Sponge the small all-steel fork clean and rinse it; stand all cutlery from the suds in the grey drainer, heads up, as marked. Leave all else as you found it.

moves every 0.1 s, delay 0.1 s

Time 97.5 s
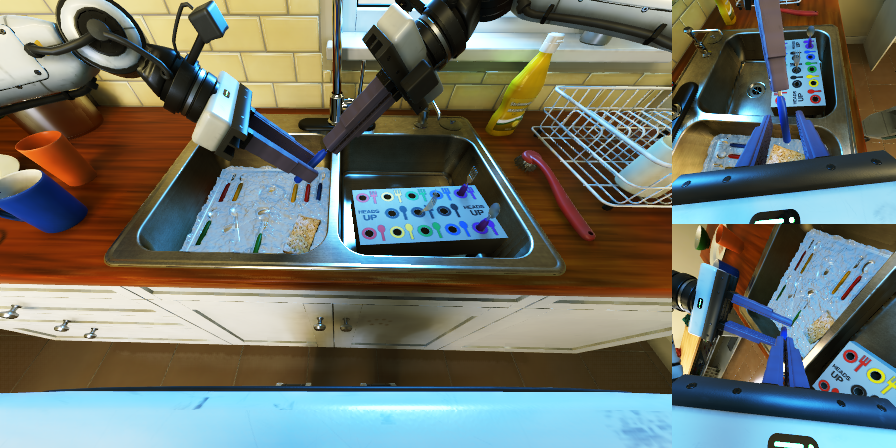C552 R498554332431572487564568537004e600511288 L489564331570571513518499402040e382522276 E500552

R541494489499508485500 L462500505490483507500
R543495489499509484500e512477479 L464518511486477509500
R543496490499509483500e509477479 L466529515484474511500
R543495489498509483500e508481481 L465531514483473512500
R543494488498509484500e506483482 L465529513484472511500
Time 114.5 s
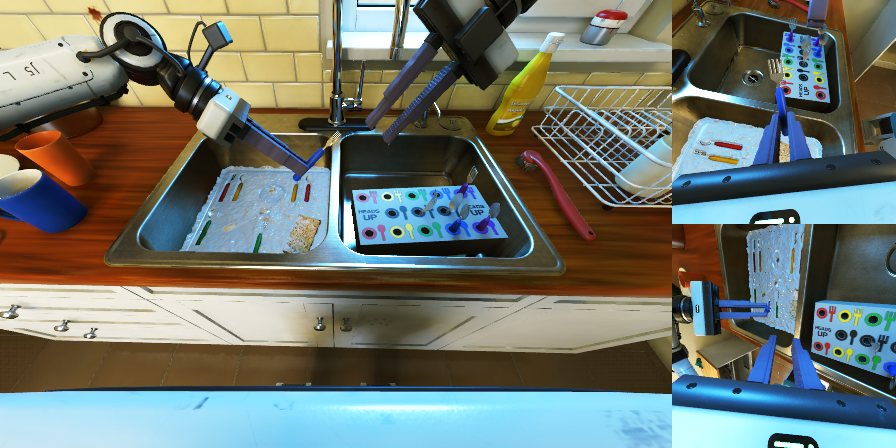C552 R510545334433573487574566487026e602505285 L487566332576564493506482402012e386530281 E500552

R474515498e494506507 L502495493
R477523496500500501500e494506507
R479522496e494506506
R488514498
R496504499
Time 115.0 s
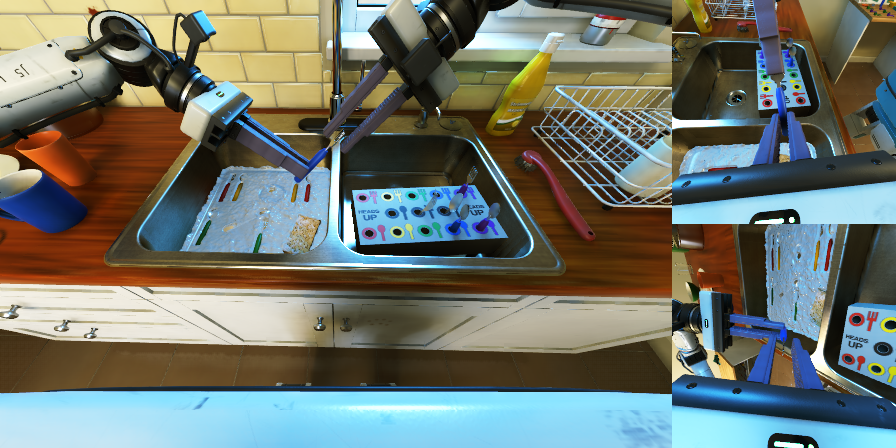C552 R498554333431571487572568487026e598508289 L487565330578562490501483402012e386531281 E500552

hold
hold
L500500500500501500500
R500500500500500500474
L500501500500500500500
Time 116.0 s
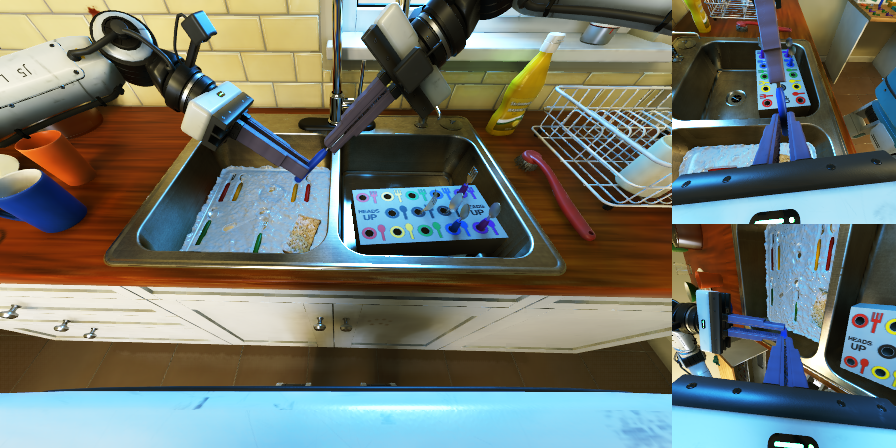C552 R497554332431571487572568487002e598508289 L487565330578562489500483401012e386531281 E500552

hold
hold
hold
hold
hold
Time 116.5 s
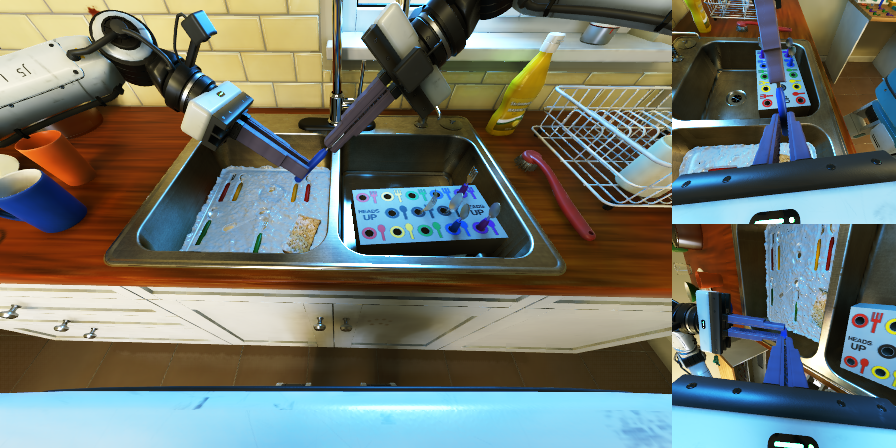C552 R498554332431571487572568487002e598508289 L487565330578562489500483401012e386531281 E500552

hold
L500500500500500500528
hold
hold
hold
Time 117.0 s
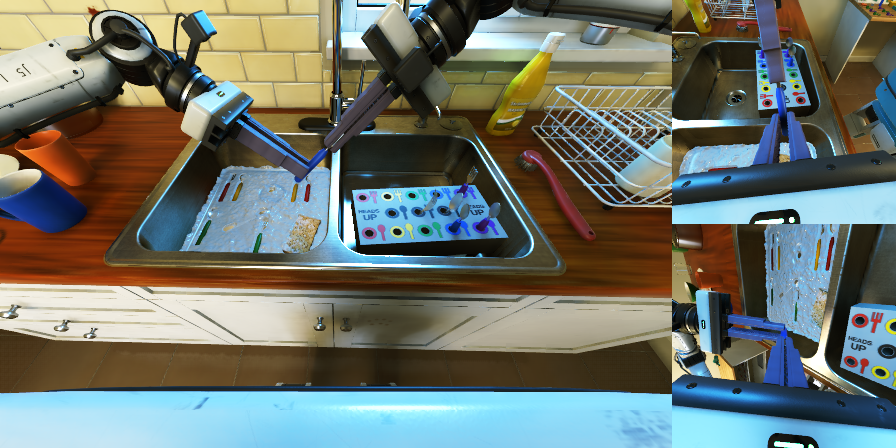C552 R497554332431571487572568487002e598508289 L487565330578562489500483401031e386531281 E500552

hold
R510501501501500497500 L487497502499497502500
R525502503502500491500 L467493505497492506500
R534502504503499487500 L457501506496485510500
R537502505503499486500e500485493 L458517506494479514500
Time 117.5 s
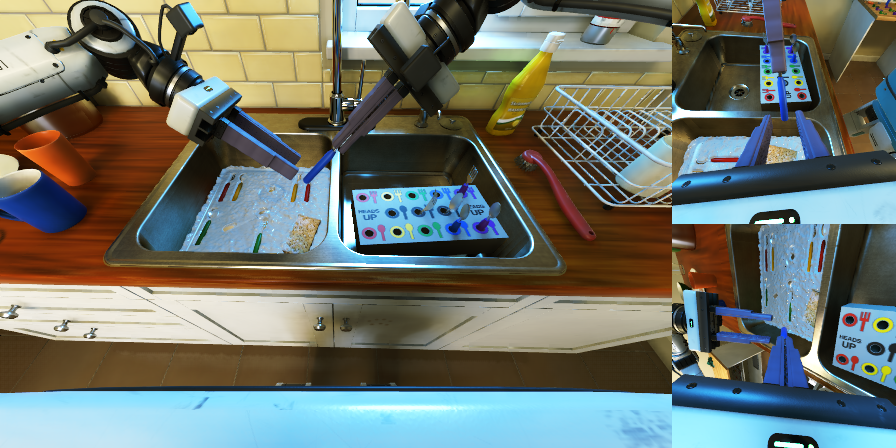C552 R505555333437577488578562488002e599505287 L478563332574567495510480402040e381528275 E500552

R537503506503499486500e500485492 L460527505492476517500
R537503505503499486500e499488494 L460530505492475518500
R537502505502499486500e499489494 L459530505492474518500
R537502505502499486500 L458529504492474518500
R536502505503499486500 L458528503492475518500e500489497
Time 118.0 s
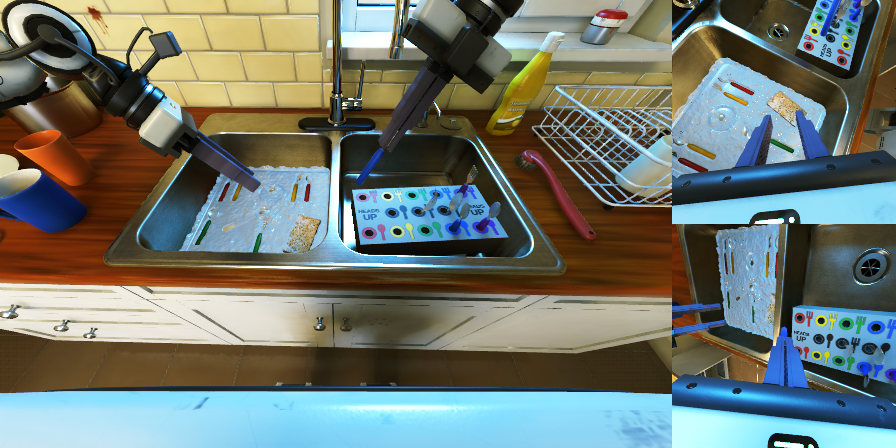C552 R527556336462592492592537493002e600499283 L452580335544589514564480426040e375524268 E500552

R536502505503499486500 L458528503492475518500
R537502505503499486500 L458527502492474518500
R537501505503499486500 L458528501492474518500
R537502505503499486500e498491495 L458527501492474519500
R536503505503499486500e498491495 L458527500492474519500
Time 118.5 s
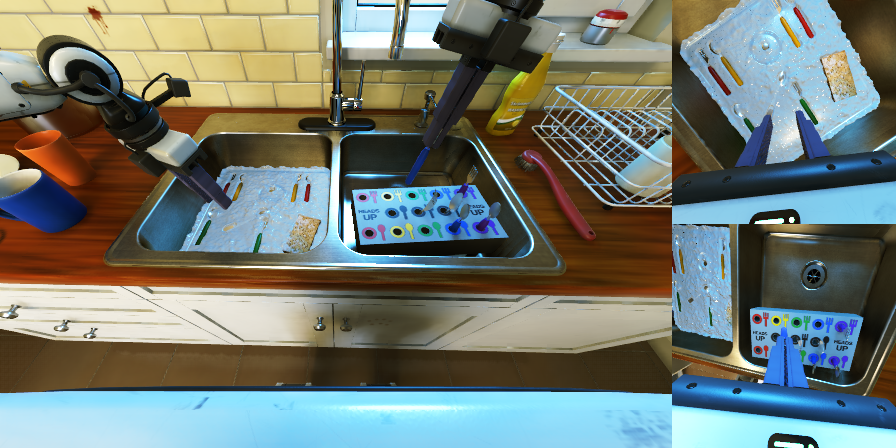C552 R546557339485599497599515496002e600495280 L431594336508599512593497464040e379521271 E500552

R529511504502500488500 L462531500494478516500
R518522503501500493500 L468539499495483512500
R509521502501500497500 L479532499497490507500
L492514500499496503500
R500501499
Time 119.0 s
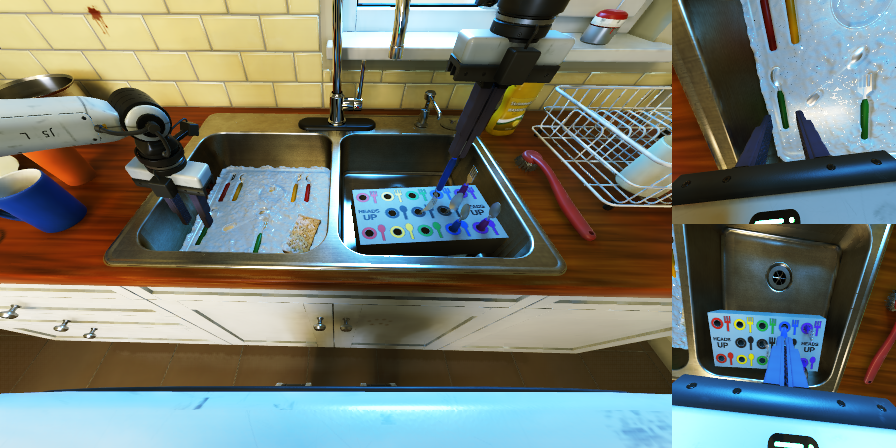C552 R557564341500600500600500497002e601496279 L415611335483599500598517495040e383524277 E500552

hold
L501500500500501500483
R499502500 L500505500
R499505500 L499511500
R500509500 L499515500500499500500
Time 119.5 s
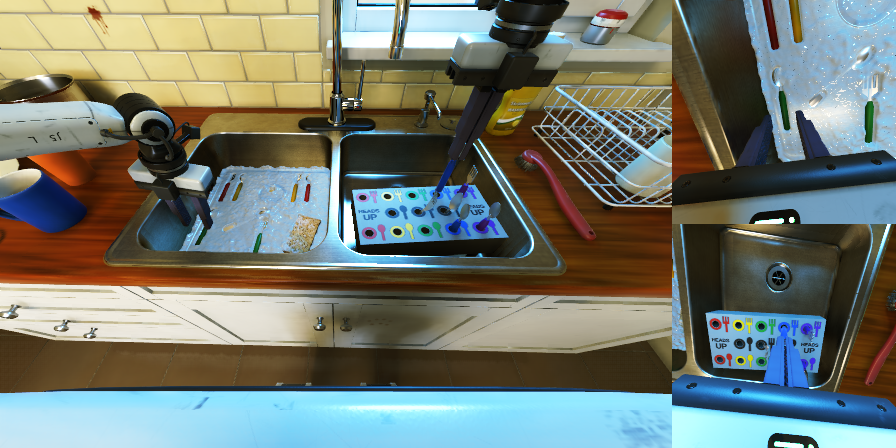C552 R557565341500600500600500497002e601496280 L414612336483599500598517495032e383525277 E500552

R500513500 L499515500
R500520500 L498512500
R500526500e501507504 L498510500
R500526500e500506504 L498510500
R500521500 L498509500
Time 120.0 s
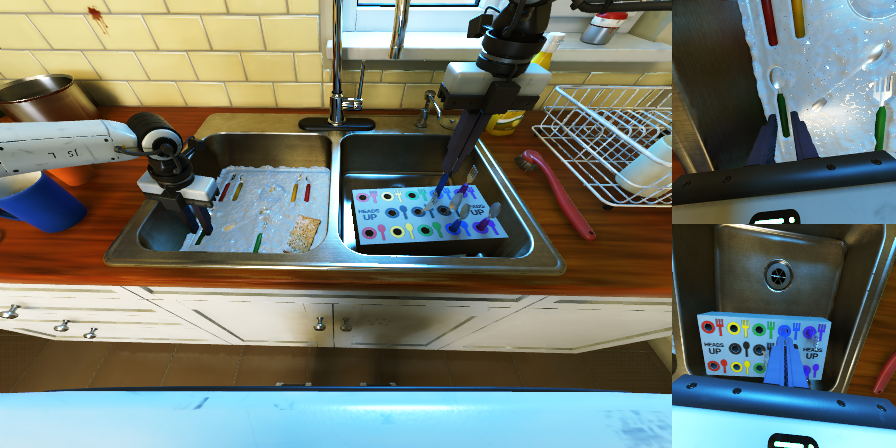C552 R557577341500600500600500497002e602499281 L413620335483599500598517496023e383528278 E500552

R500513500 L499507500
R500505500500500500500
hold
hold
R500500500500500500524 L500500500500500500477
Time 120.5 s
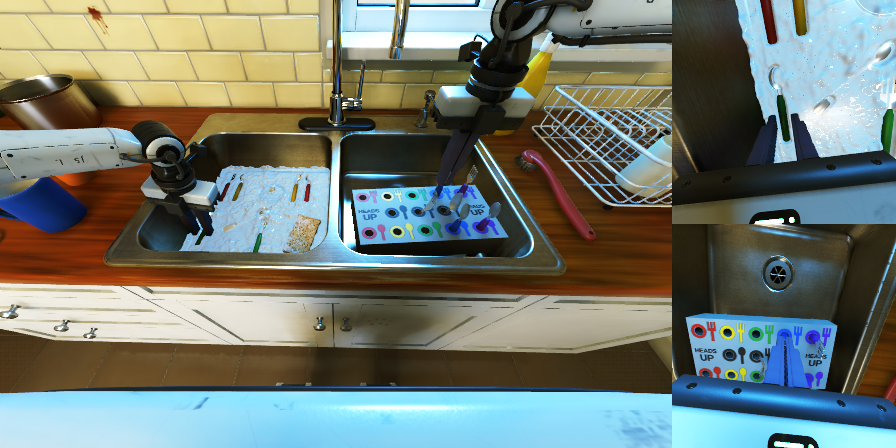C552 R557580341500600500600500497002e603501282 L413621336483599500598517495023e383529278 E500552

hold
hold
hold
hold
hold
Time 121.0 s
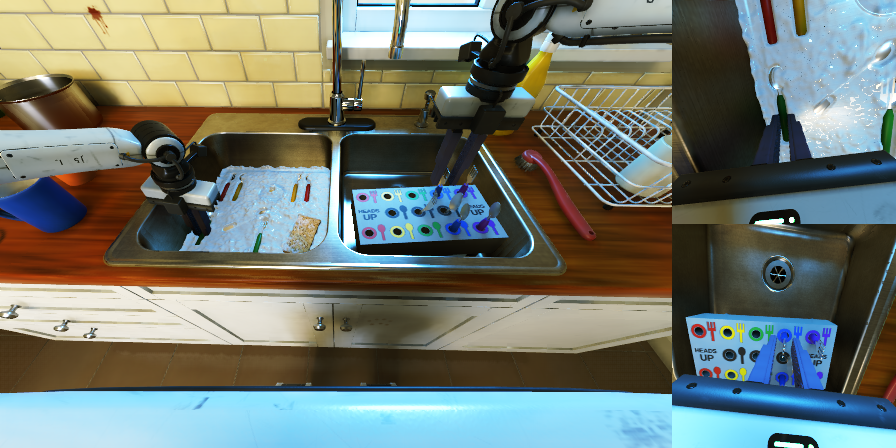C552 R557580341500600500600500497026e603501282 L413621336483599500598517495012e383529278 E500552

R500497500 L501496500501501500500
R500485500 L504482501502502500500e498488496
R500473500 L507467503503505499500
R498469500500499501500 L510459506507513498500
R494470499500498502500 L514457509511521496500
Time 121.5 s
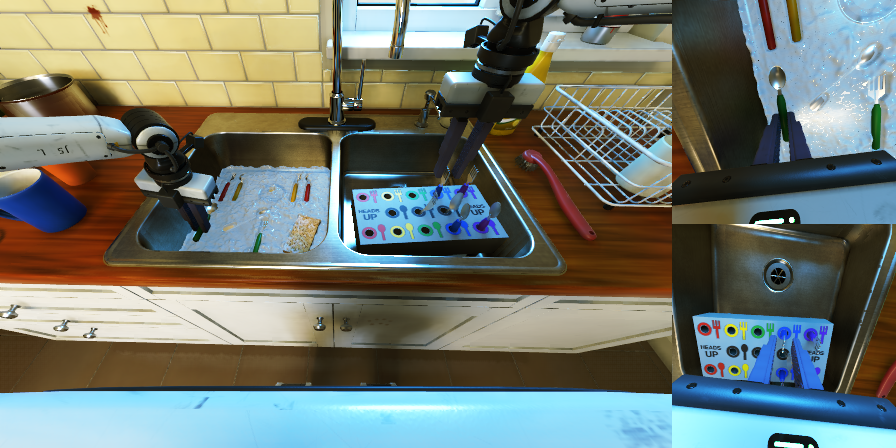C552 R557572341499600500600501497026e602498280 L415611337484599506598516489012e381523274 E500552

R484477498500496507500 L521458509513524495500
R474483497501493512500e503499498 L530461507513525494500
R470486497501492514500 L538467503512524492500
R468486497501492514500 L543472499510521491500
R468487497500492515500 L546475496508520491500
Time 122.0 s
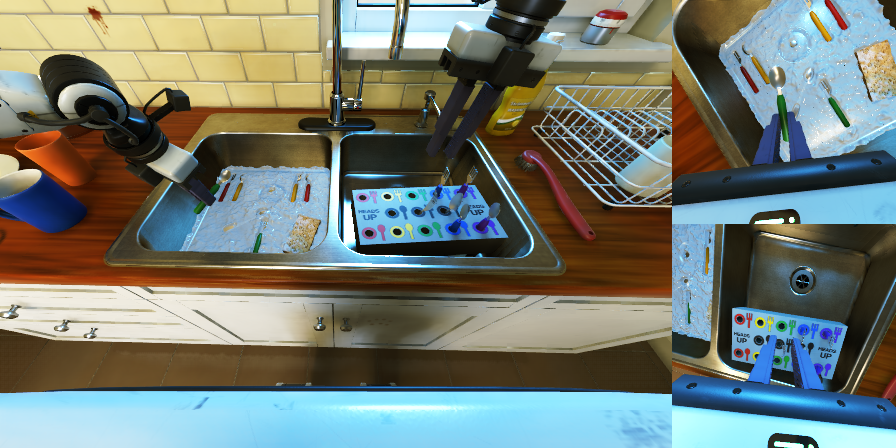C552 R545561339481598500598519508026e603498280 L431590340505594533586513450012e374521265 E500552

R469486497500492515500 L549478495507519490500e500496498
R469486496501492515500 L549479494506519490500
R468486496501492515500e501506503 L549478493507519490500
R469486496501492514500 L549479492507519490500
R469485496501492514500 L549479492507519490500
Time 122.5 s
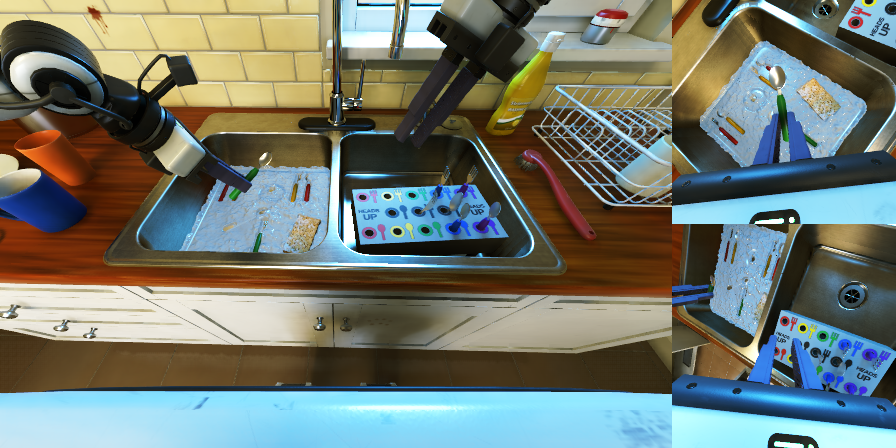C552 R527553337455589496586545523026e604502282 L459577336534586538564509424012e375519266 E500552

R470485496500492515500 L549478492507519490500
R470485496500492515500 L549478492507519490500
R469485495501492515500 L548478492507519490500e509500513
R470488496501493513500 L543480492506517491500
R474503496500496508500 L525488495503509495500
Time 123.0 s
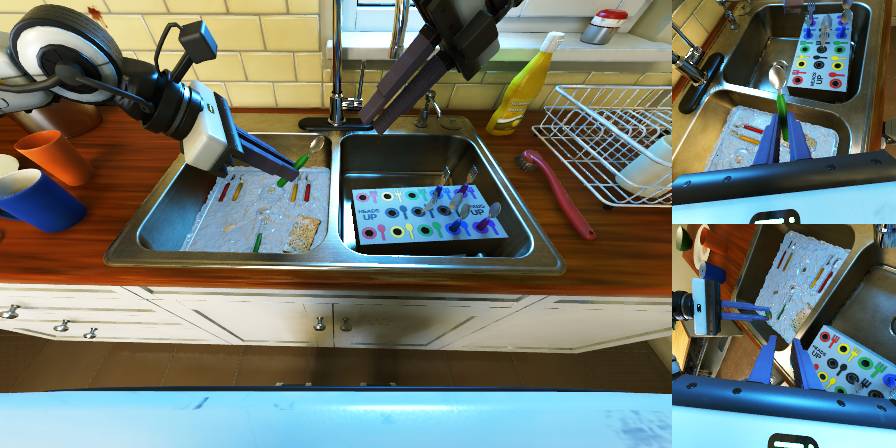C552 R510545335434574489566565536026e602508286 L486565332562572531534512407012e380520273 E500552

R476518496500499503500e494506506 L507497499501502498500
R476524495e493504506
R479521496e493504506
R489512498
R497504499
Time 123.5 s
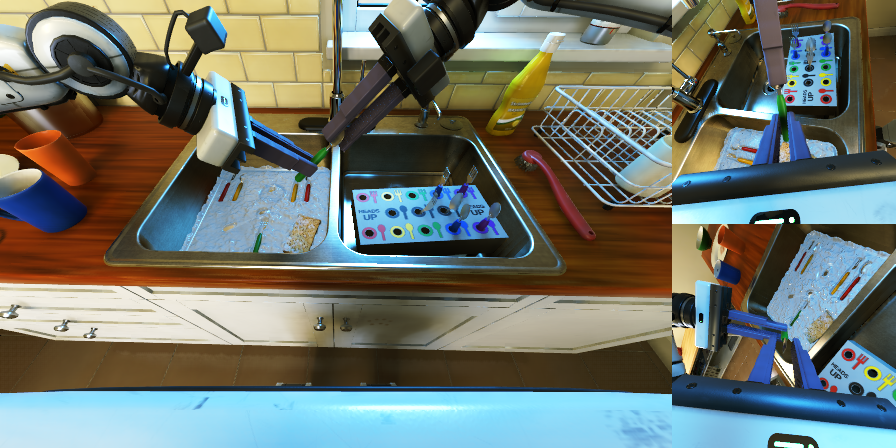C552 R498554332431571487562568538026e599511289 L490563331565570530530512405012e381520273 E500552

R500500500
hold
hold
hold
hold
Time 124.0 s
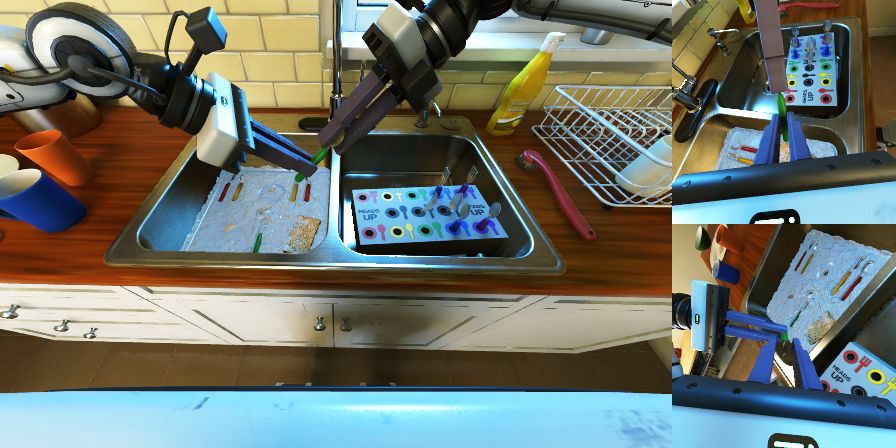C552 R497554332430571487563568538026e599511289 L490563331565570530530512405012e380520273 E500552

L499500500
hold
hold
hold
hold
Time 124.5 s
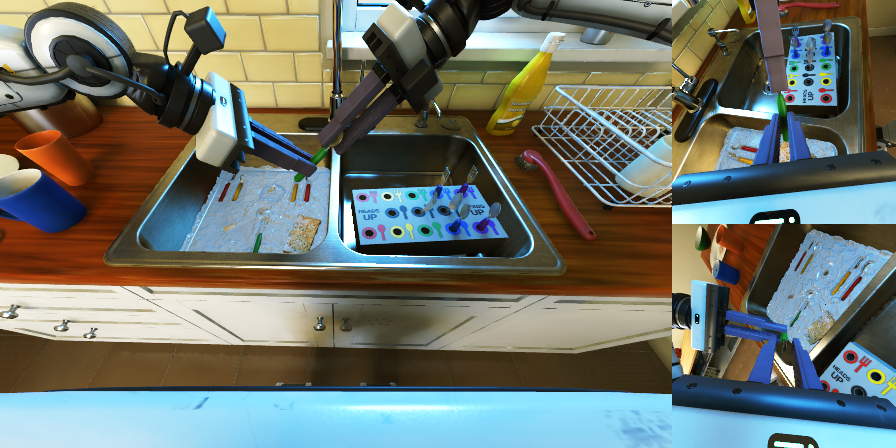C552 R497554332430571487563568538026e599511289 L489563331565570530530512405012e380520273 E500552

hold
hold
R500500500500500500474
hold
hold
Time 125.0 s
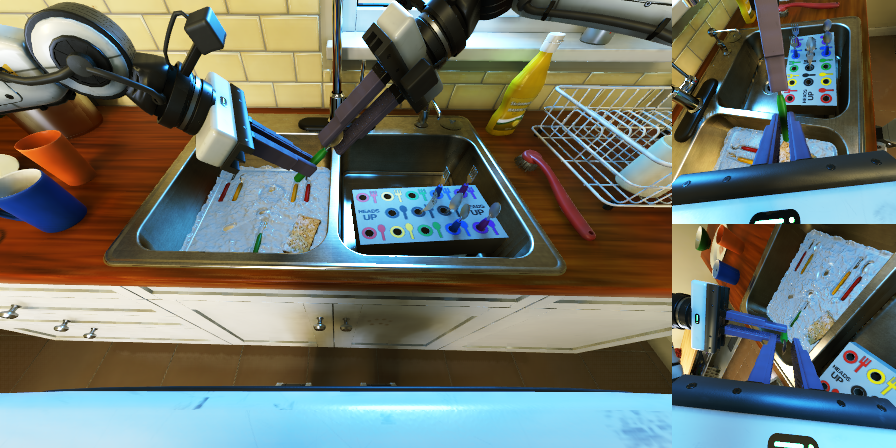C552 R497554333430571487563568538026e599511289 L489563331565570530530512405012e380520273 E500552

hold
hold
hold
hold
hold
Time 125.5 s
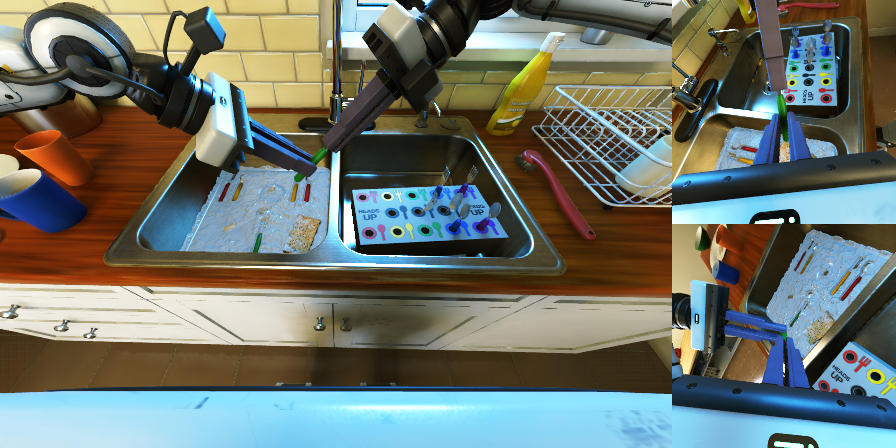C552 R497554333430571487563568538004e599511289 L489563331565570530530512405012e380520273 E500552

hold
hold
hold
hold
hold
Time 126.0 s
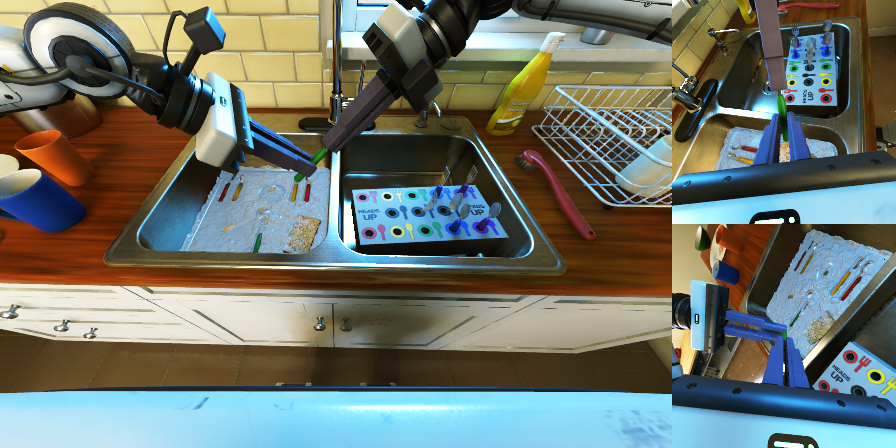C552 R497554333430571487563568538004e599511289 L489563331565570530530512405012e380520273 E500552

hold
hold
L500500500500501500528
hold
hold
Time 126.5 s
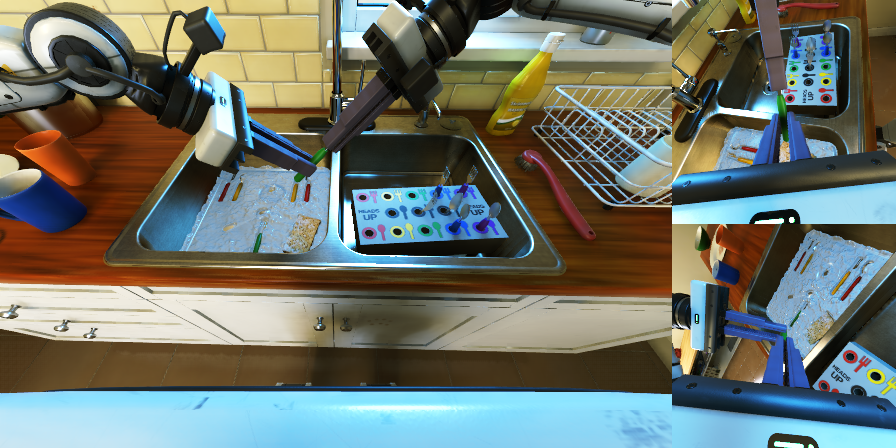C552 R497554333430571488563568537004e599511289 L489563331566569529530512405012e380521273 E500552

hold
hold
hold
hold
R509501497500502496500 L490498497498496501500
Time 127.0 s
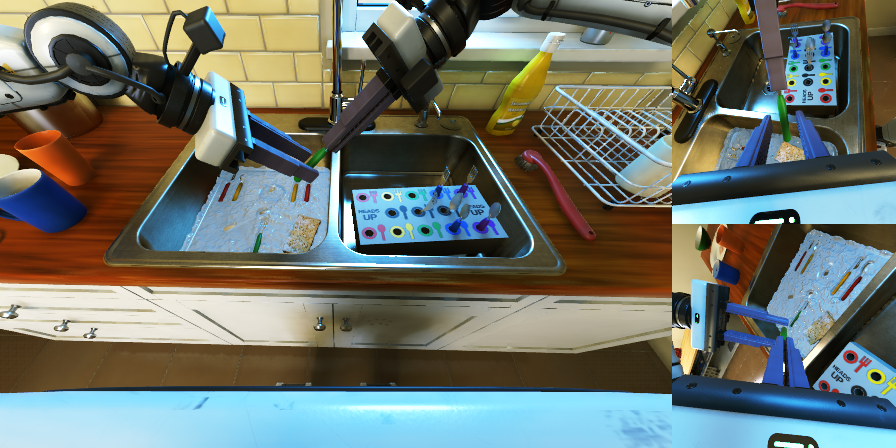C552 R497554332430571487563568538004e599511289 L489563331566570529529512405040e380521273 E500552

R523503492500506489500 L474494492494491503500
R531502488499509485500 L468502492490484505500
R533502488499509483500 L471521496487478508500
R533504489499509483500e505477483 L474534499484475509500
R533504488498509484500e503478484 L475536499483474509500e509490508
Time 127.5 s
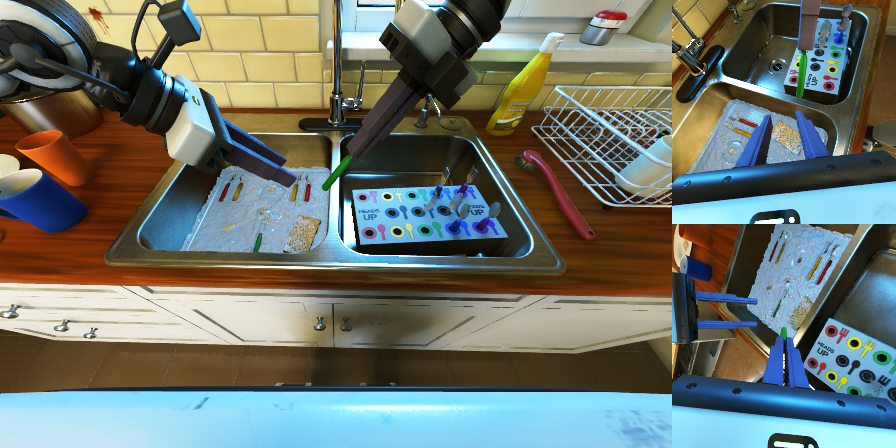C552 R511555328448585495581552527004e604501281 L476568329550580533554501416040e378518269 E500552

R533502488498509484500e502481485 L475535498484474509500
R534502488499509483500e501482486 L475534498484474510500
R534502488499508483500e500483487 L475535497484473510500
R534501487499508483500 L475534496484473509500
R533502487499509484500 L475534495484474509500
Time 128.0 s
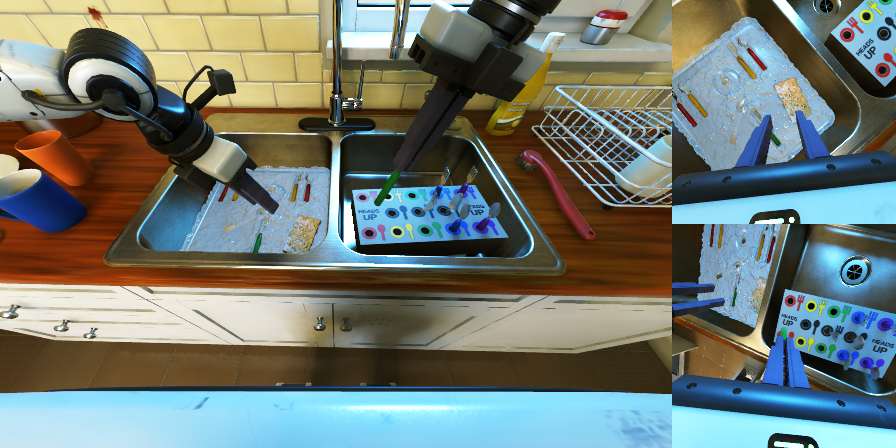C552 R530557321476597500596524511004e605491273 L462588327519596522589492455040e384515276 E500552

R533503487499509484500 L476534495484474509500
R528511490498507486500 L480538496486477508500
R518522493499505491500e497497499 L485544496489483506500
R508521496499502496500 L490535498494490504500
R503509499 L496515499
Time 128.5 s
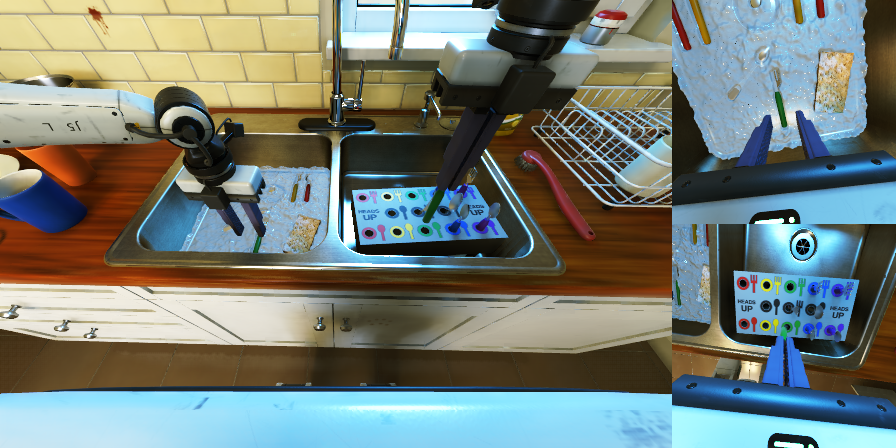C552 R545563315500600500600500497004e605488270 L451609325501600500600499496040e391521284 E500552

R500502500500500500500
hold
hold
hold
hold
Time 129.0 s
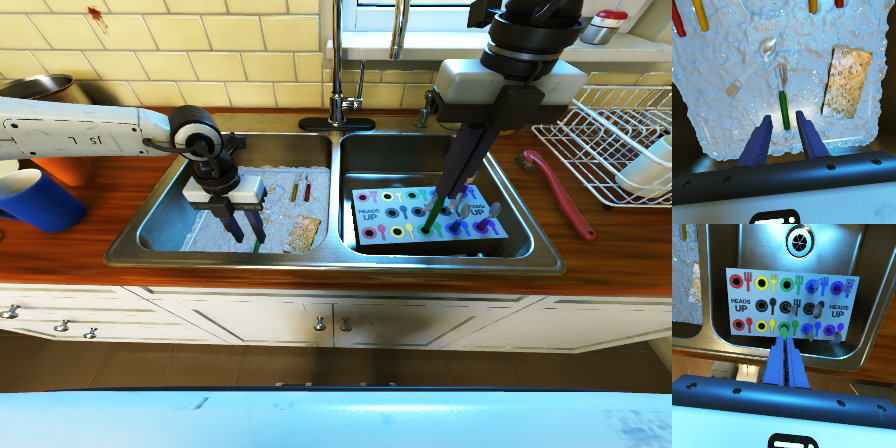C552 R545565315500600500600500497004e604488270 L450611325500600500600500498040e391521284 E500552

hold
hold
hold
hold
hold
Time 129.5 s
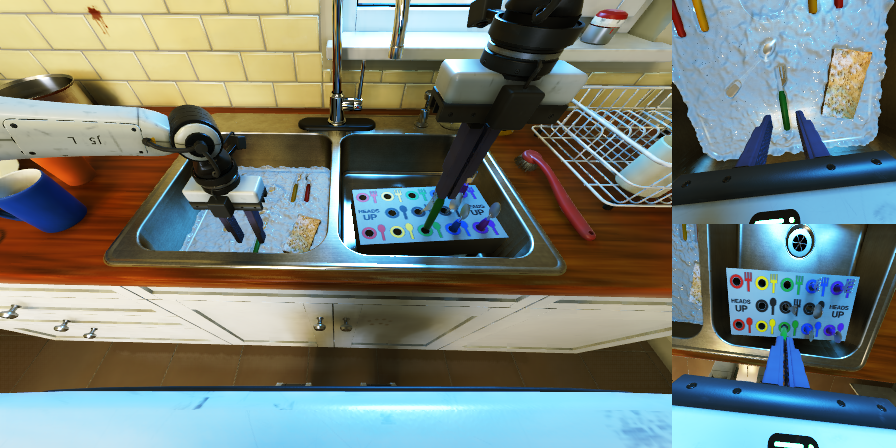C552 R545564315500600500600500497004e604489270 L450611325500600500600500498040e391521284 E500552

hold
hold
hold
hold
hold
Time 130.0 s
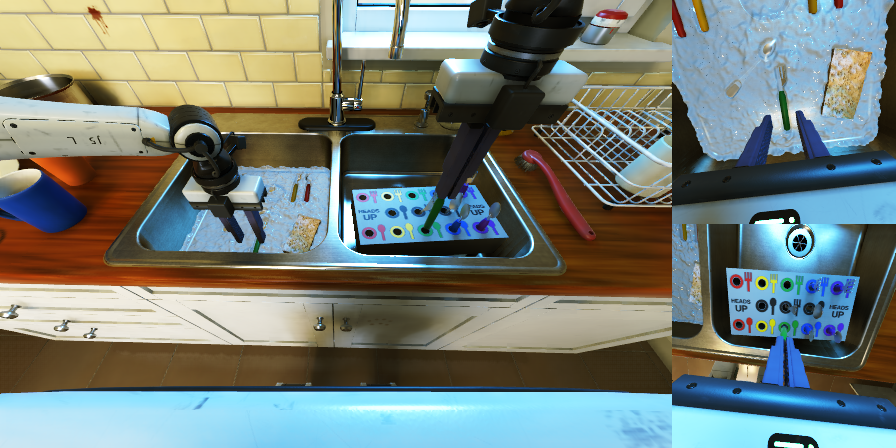C552 R545564315500600500600500497004e604489270 L450611325500600500600500498040e391521284 E500552

hold
R501503500 L501507501500500500483
R501507500 L501514501
R501512500 L501516500
R501516500 L501514500e503503503
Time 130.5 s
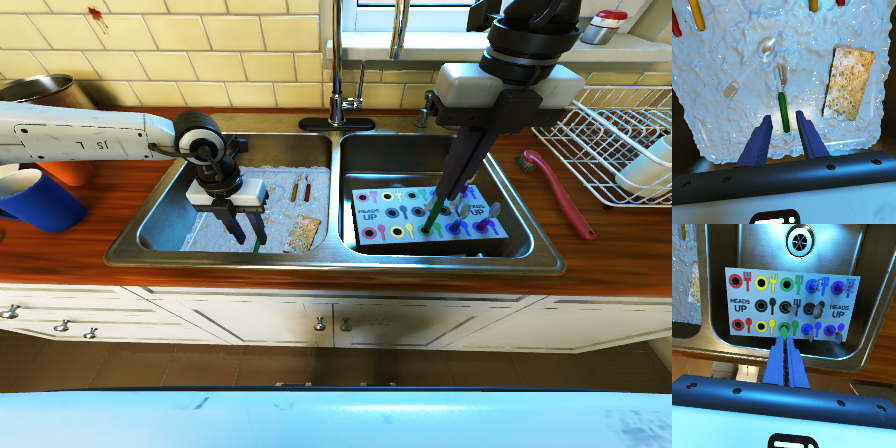C552 R545567315500600500600500497004e605490271 L451615325500600500600500497037e392523285 E500552

R500522500 L500512500
R500527500 L500510500
R500524500e499505506 L500510500
R500518500 L500509500
R499509500 L500505500
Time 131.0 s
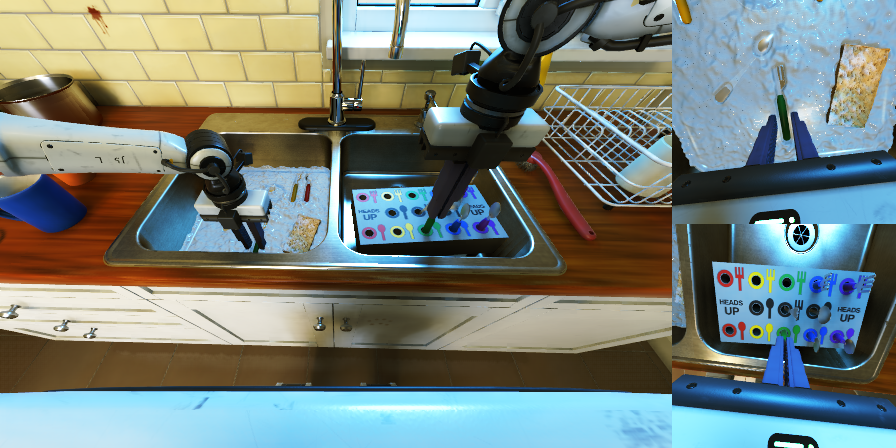C552 R545579315500600500600500497004e605493274 L451621325500600500600500497023e393525287 E500552

hold
L500500500
hold
R500500500500500500522 L500500500500500500477
hold
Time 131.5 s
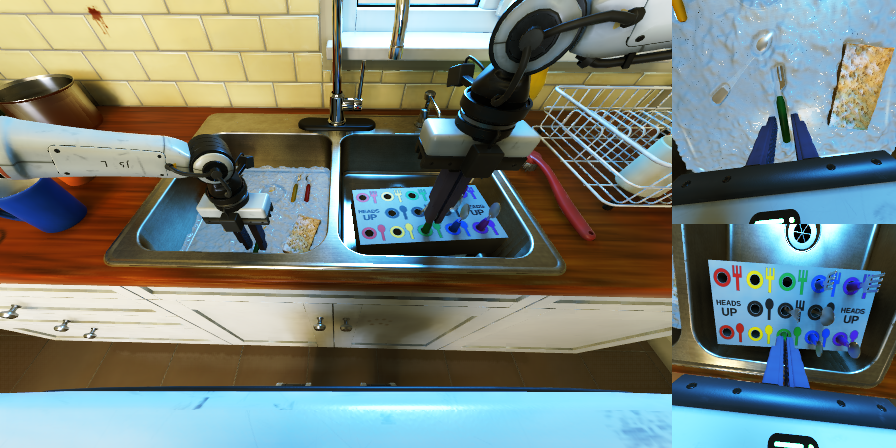C552 R545580315500600500600500497004e605493275 L451622325500600500600500498023e393525287 E500552

hold
hold
hold
hold
R500497500 L500497500
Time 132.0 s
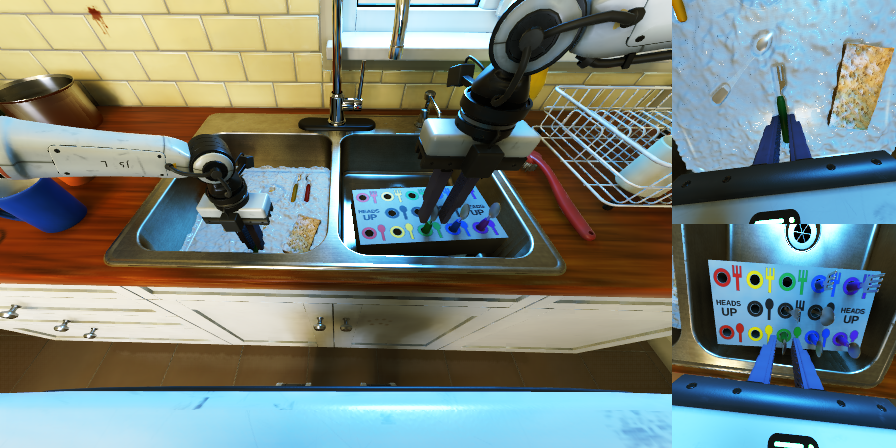C552 R545581315500600500600500497026e605493275 L451622325500600500600500498012e393525287 E500552

R500483500 L500482502501502499500
R500469500 L500465505503506499500
R494464502500500503500 L501455511508516498500
R488467506498501507500e499495496 L503452518513524496500
R480474511497501512500e499500501 L510454518515528494500
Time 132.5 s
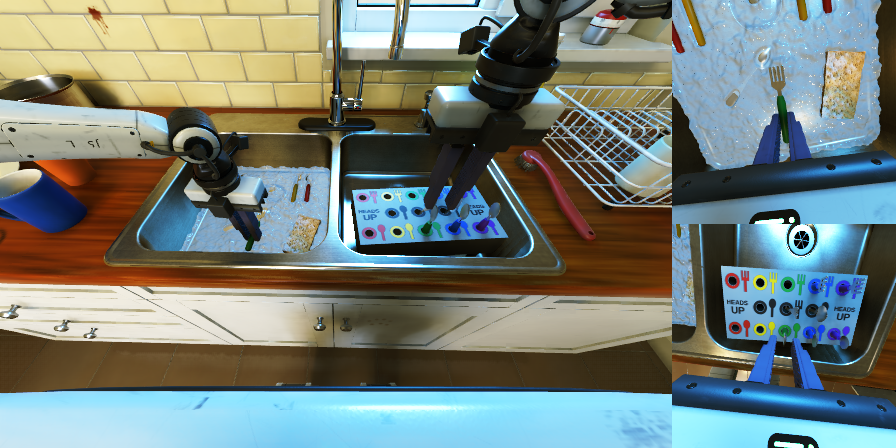C552 R543567316496600500600504497026e605490272 L451606329504599509598498480012e387519281 E500552

R472480514497501516500e500507507 L518457514515529492500
R470483516496501518500e500511510 L527462508513528490500
R469483516496501519500e499512511 L534466503511527488500
R469482516496501519500 L537468500511527487500
R470482516497502518500 L539470498510527486500
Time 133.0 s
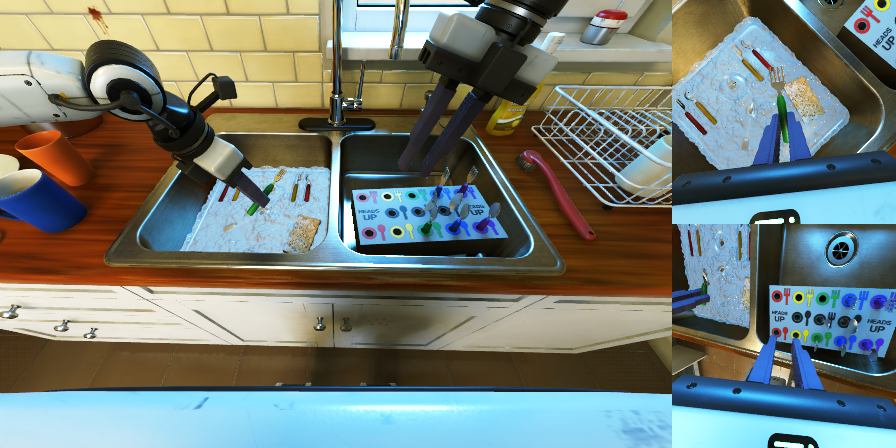C552 R527556324465593493594535494026e604496277 L465584334532591526573494431012e381518274 E500552

R470481515497502518500 L539470497510527486500
R470481515496501519500 L539469496510527486500e501506503
R470481516496501519500 L539469495510528486500
R471483515497501517500 L536471495510526488500
R473499507498501510500e494508508 L521482497506515492500
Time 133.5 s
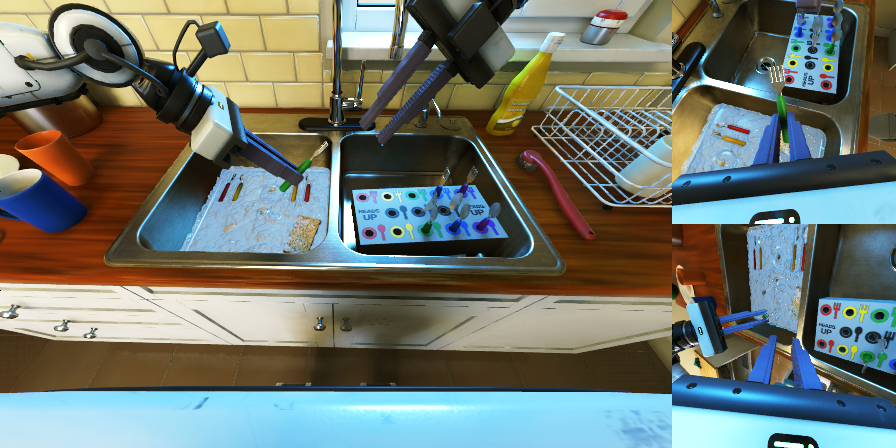C552 R511545333435575488576564488026e602504284 L486567332565574516526497404012e383522277 E500552

R475516499e494504506 L506494499502505497500
R476522495e494505506
R479522496e494506506
R488514498e496504504
R496504499501500501500e500501501
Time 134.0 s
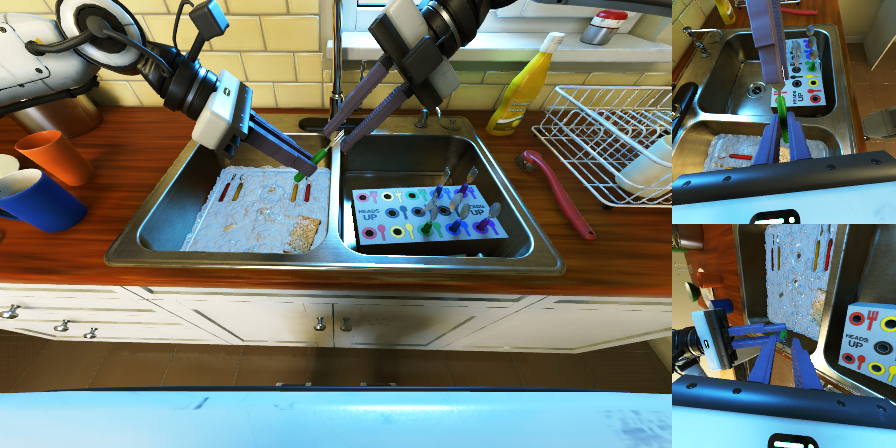C552 R498554332431571487572568487026e598506288 L490564331570571512518500402012e383523277 E500552

R500500500
R501500500500500500500
hold
L500500500
R500500500
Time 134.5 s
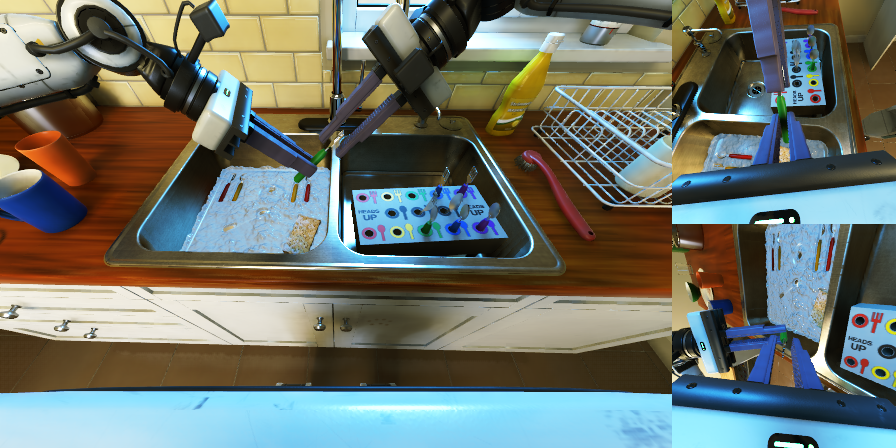C552 R498554332430571487572568487026e598507288 L490564331570571512518500402012e383523277 E500552

hold
R500500500500500500474
hold
hold
hold
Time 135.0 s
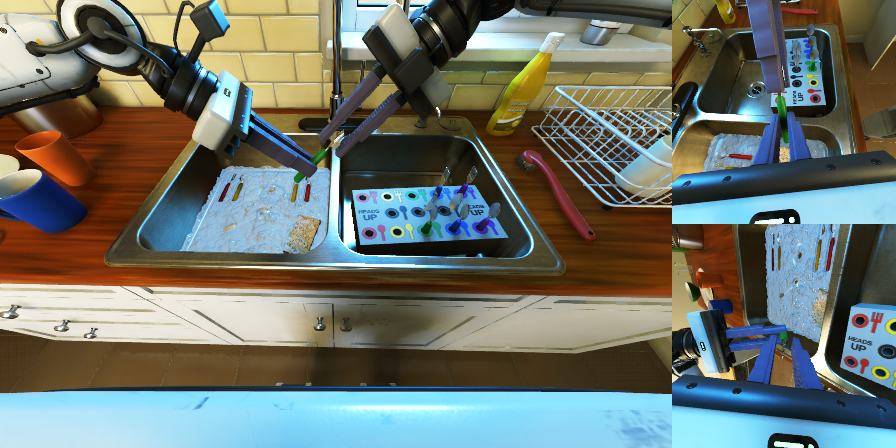C552 R498554332430571487572568487007e598507288 L490564331569571512518500402012e383523278 E500552

hold
hold
hold
hold
hold
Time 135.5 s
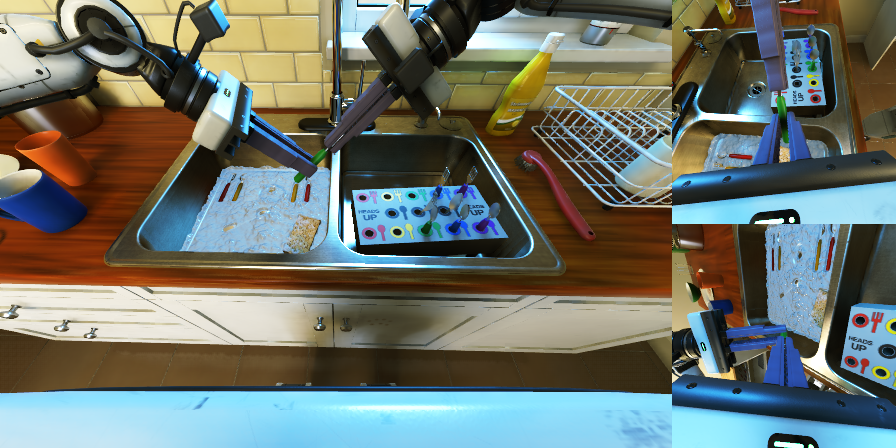C552 R498554332430571487572568487002e598507288 L490564331569571513518500402012e383523277 E500552

hold
hold
hold
hold
hold
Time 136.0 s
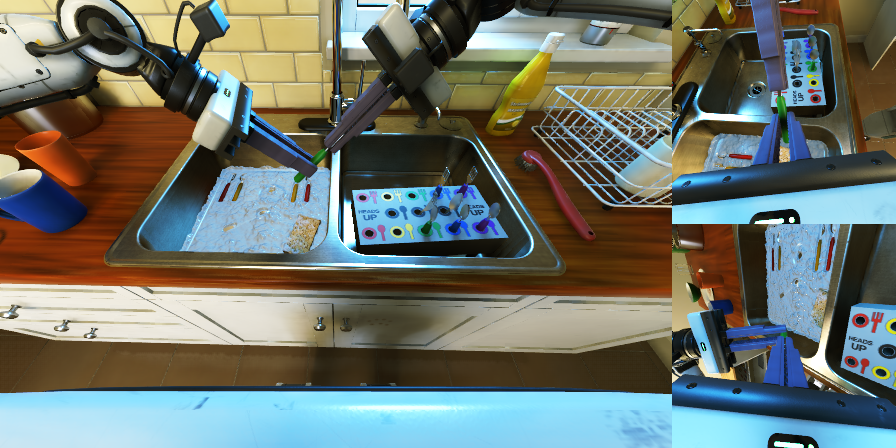C552 R498554332430571487572568487002e598507288 L490564331569571513518500402012e383523277 E500552

L500500500500500500528
hold
hold
hold
hold
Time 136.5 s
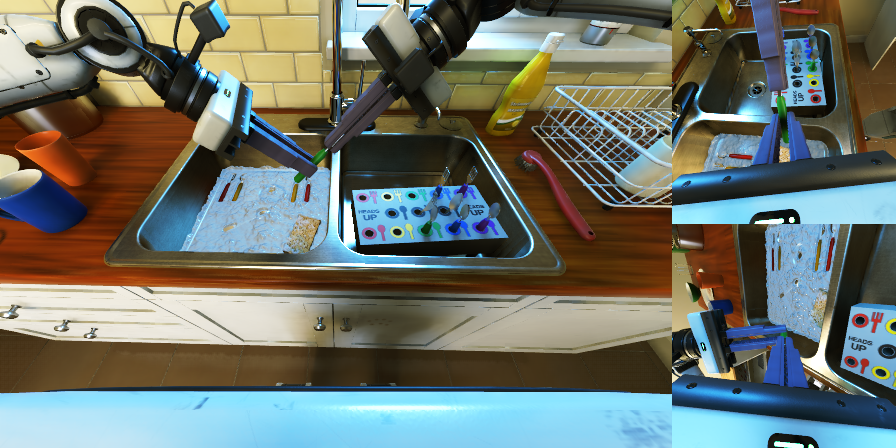C552 R498554332430571487572568487002e598507288 L490564331569571513518500402029e383523277 E500552

hold
R506501501501500497500 L490497502499498501500
R518502503502500491500 L472491506497493503500
R526502504502499487500 L461497513494487505500
R528502504502499486500 L460515522491481507500
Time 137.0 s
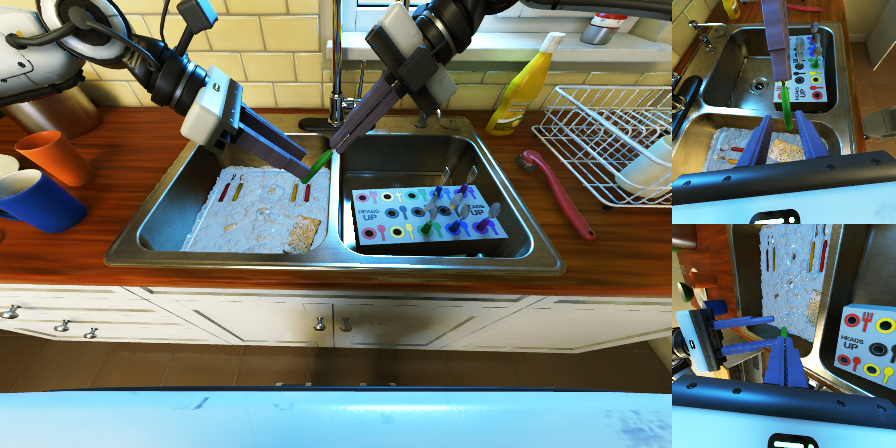C552 R503555333437577489578562489002e597503287 L482562333566573516526498403040e380522273 E500552

R528503505503499486500 L462528529489477509500
R529503505503499486500e494485494 L462530530489475509500
R528502505503499486500e493485494 L462530529490475509500e506493505
R528502505503499486500e493487496 L461530528490476510500
R528502505503499486500 L461529528490476510500
